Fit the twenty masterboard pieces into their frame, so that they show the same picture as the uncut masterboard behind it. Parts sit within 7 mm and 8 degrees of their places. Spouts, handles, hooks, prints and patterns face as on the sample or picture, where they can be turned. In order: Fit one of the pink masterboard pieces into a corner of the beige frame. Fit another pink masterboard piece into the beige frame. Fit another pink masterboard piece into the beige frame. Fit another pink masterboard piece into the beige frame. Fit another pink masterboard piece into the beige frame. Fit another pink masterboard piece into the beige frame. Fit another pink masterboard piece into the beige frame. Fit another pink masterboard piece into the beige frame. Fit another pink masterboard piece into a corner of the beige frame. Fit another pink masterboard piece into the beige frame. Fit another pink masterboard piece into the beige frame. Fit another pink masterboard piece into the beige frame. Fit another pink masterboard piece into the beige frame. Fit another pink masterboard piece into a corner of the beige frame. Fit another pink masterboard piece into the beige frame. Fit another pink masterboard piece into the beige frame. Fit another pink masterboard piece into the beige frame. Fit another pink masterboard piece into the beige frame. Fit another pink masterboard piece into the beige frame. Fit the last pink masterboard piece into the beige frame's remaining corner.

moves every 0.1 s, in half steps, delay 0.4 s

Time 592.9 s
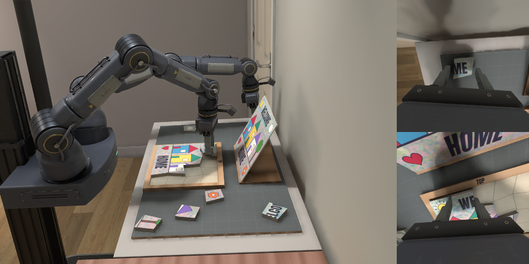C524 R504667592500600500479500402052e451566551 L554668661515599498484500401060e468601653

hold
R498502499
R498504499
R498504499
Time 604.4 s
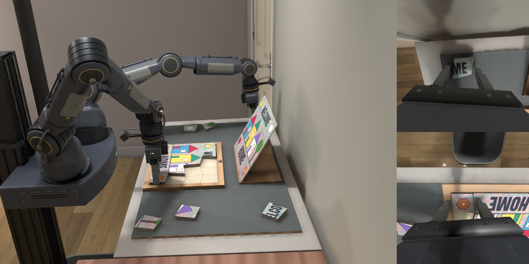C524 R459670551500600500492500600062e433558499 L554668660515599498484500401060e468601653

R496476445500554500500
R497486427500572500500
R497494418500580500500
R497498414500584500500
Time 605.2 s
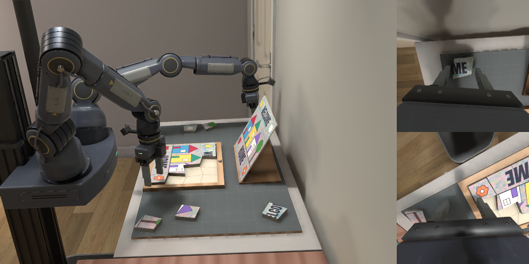C524 R459663535500600501545500589068e417551496 L554668660515599498484500401060e468601653

R497504414499584502500
R497510414500584500500
R496516429500570500500
R496518445498554499500
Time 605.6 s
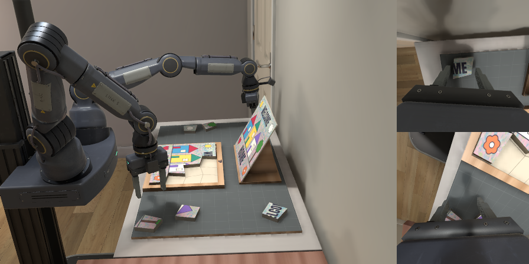C524 R458663515500600501592499540068e408547495 L554668660515599498484500401060e468602653

R500516463498536499500
R500510484500516500500
R498504495499506502500
hold
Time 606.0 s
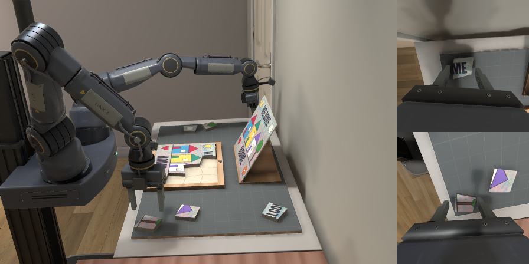C524 R458666497500600501598500480068e406548493 L554668660515599498484500401060e468602653

hold
R496504503
R496512503
R496516503501500498500
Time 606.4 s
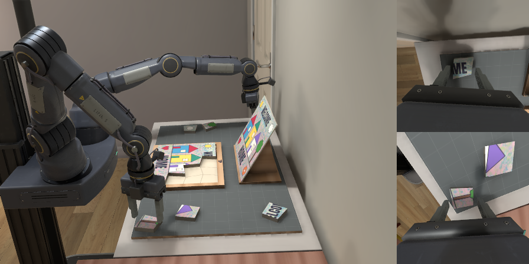C524 R458668492500600500593500463068e408549492 L554668660515599498484500401060e468602653

R499516502
R499512502
hold
R498500499498500499500
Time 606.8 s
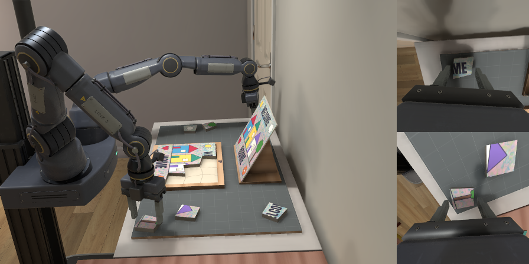C524 R458670492499600500593500463068e409550492 L554668660515599498484500401060e468601653

R498500499498500499497
hold
hold
R497498501500500500497
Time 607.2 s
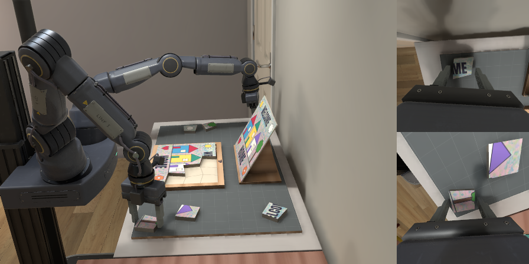C524 R458673492500600500593500463068e411551491 L554668660515599498484500401060e468602653

hold
R497498501500500500497
hold
R497498501500500500497
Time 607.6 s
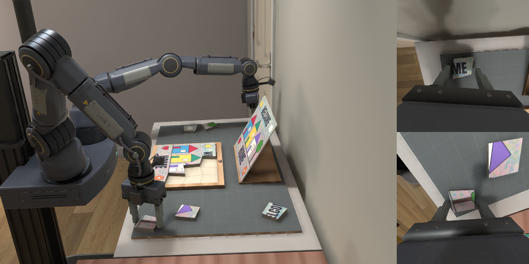C524 R458673492501600500593499463065e411551491 L554668660515599498484500401060e468601653

hold
R500498500500500500497
hold
hold
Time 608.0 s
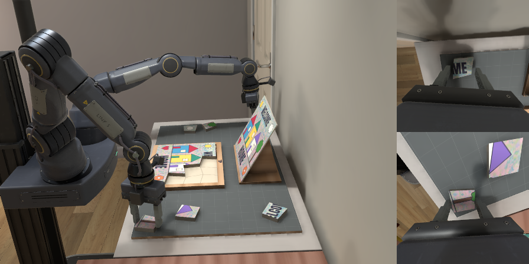C524 R458673492500600500593500463059e411551491 L554668660515599498484500401060e468602653

R497500501
hold
hold
R497488501
